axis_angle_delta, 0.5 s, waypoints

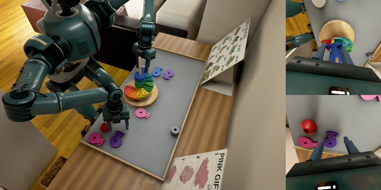R 431 -281 809, 11 -17 -98, 85 53 0, 66. L 401 34 911, -4 -16 -99, 97 -26 0, 46. Base. Camera 714 -606 1564, -27 57 -78, 90 43 -1

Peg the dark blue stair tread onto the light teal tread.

right position: 0.0 0.0 0.0
left position: 0.0 0.0 -1.9; rotation: -0.55 -0.37 -0.75 0.1; gripper: 3.7
base: 0.0 0.0 0.0
